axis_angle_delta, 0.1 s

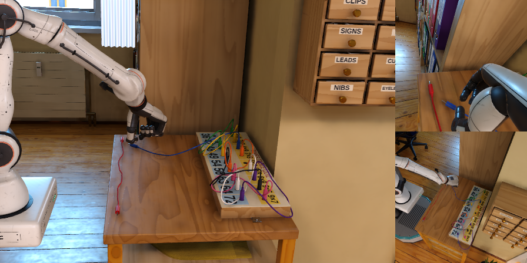R 445 317 808, -17 14 -98, 64 77 0, 3, tips 25 49 154, 25 85 157, 9 62 106, -14 57 94, -31 56 85. Base. Camera 454 -1250 1438, 12 93 -35, 99 -11 5

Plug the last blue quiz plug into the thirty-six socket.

position: -0.4 0.5 -0.6; rotation: -0.04 0.02 -1.00 1.5; gripper: 0.3; thumb: 0.0 0.0 0.0; index: 0.0 0.0 0.0; middle: 0.0 0.0 0.0; ring: 0.0 0.0 0.0; little: 0.0 0.0 0.0
base: 0.0 0.0 0.0
